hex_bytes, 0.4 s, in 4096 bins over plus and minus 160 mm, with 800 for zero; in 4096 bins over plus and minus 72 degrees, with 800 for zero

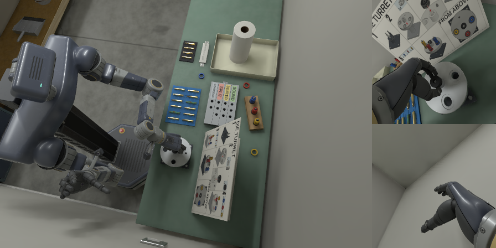R -324 714 63, 76 -50 -41, -51 -85 9, 96, tips 15 -12 123, 21 106 124, 4 106 125, -13 107 122, -28 104 102. L -127 1171 284, 0 100 0, -98 0 18, 34, tips 15 -22 124, 23 -72 125, 7 -71 125, -10 -40 66, -21 -39 59. Base. Camera 1271, -6 94 34, 100 6 0

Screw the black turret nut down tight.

7FA8008008008008000008008008008008008008008008008008008008008008008037FF7FE8078048C3DE18167447CE7FA8527ED7F985A7DC8007FF7E98048007E5800800800
